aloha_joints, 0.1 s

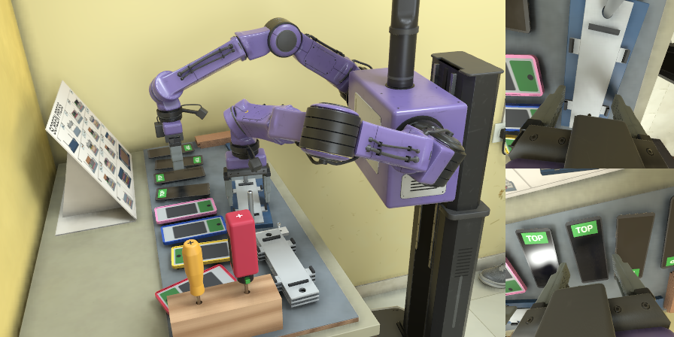R joints 132 -7 4 64 25 -81 23, 620 -170 73, 0 0 -100, 12 -99 0, 75. L joints 119 26 67 106 -40 -89 7, 440 46 46, 0 0 -100, -100 2 0, 81. Torso joints 656. Base. Camera 514 1119 662, -7 -89 -45, -99 11 -6
[2.085, 0.451, 1.171, 1.857, -0.704, -1.557, 0.122, 0.87, 2.312, -0.117, 0.071, 1.119, 0.432, -1.410, 0.402, 0.80, 0.656, 0.000, 0.000, 0.000]

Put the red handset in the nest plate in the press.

[2.175, 0.479, 1.175, 1.829, -0.584, -1.635, 0.174, 0.87, 2.313, -0.117, 0.071, 1.119, 0.432, -1.410, 0.403, 0.80, 0.656, 0.000, 0.000, 0.000]
